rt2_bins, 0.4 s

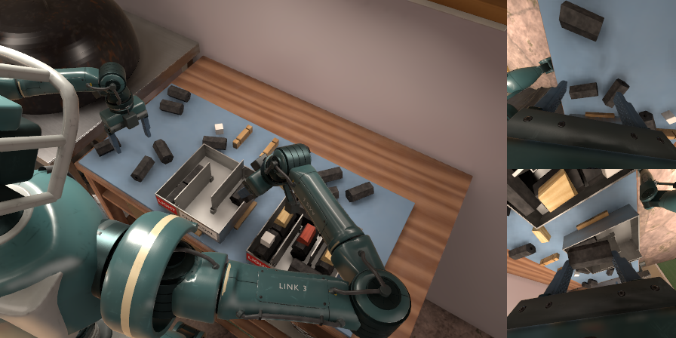R 394 -262 166, 22 42 -88, -87 50 2, 70. L 472 126 104, -10 -5 -99, 87 -50 -6, 87. Base. Camera -118 -409 944, 57 17 -80, 30 -95 1

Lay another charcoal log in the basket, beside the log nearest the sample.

0 108 173 121 136 120 168 104 134 198 114 135 112 108 54 128 128 128
